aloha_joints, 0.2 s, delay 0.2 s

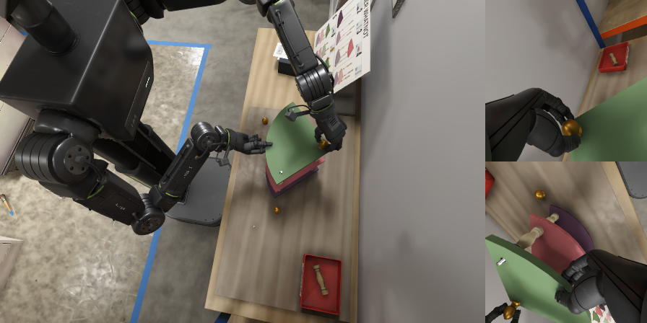R joints 7 15 -49 124 -16 -71 -137, 461 -4 236, 97 25 3, 1 8 -100, 7, tips 13 31 103, 19 50 105, 5 51 105, -9 36 47, -18 35 43. L joints 96 19 -116 78 83 -35 30, 618 10 264, -1 1 -100, -80 60 2, 20, tips 14 -22 104, 20 -55 105, 5 -55 105, -8 -34 50, -18 -33 45. Torso joints 925. Base. Camera 491 -308 941, -14 32 -94, 98 17 -8
[1.679, 0.329, -2.018, 1.356, 1.441, -0.614, 0.532, 0.25, 0.014, -0.022, 0.104, 0.020, -0.055, 0.105, 0.005, -0.055, 0.105, -0.008, -0.034, 0.050, -0.018, -0.033, 0.045, 0.126, 0.266, -0.860, 2.158, -0.280, -1.242, -2.400, 0.09, 0.013, 0.031, 0.103, 0.019, 0.050, 0.105, 0.005, 0.051, 0.105, -0.009, 0.036, 0.047, -0.018, 0.035, 0.043, 0.925, 0.000, 0.000, 0.000]

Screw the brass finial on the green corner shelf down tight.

[1.446, 0.305, -1.625, 1.013, 1.974, -0.925, -0.809, 0.06, 0.014, -0.034, 0.101, 0.019, -0.049, 0.104, 0.005, -0.051, 0.104, -0.008, -0.035, 0.048, -0.017, -0.033, 0.044, 0.127, 0.265, -0.860, 2.163, -0.279, -1.247, -2.400, 0.00, 0.017, 0.047, 0.096, 0.019, 0.042, 0.102, 0.004, 0.043, 0.101, -0.009, 0.036, 0.047, -0.018, 0.035, 0.043, 0.923, 0.000, 0.000, 0.000]
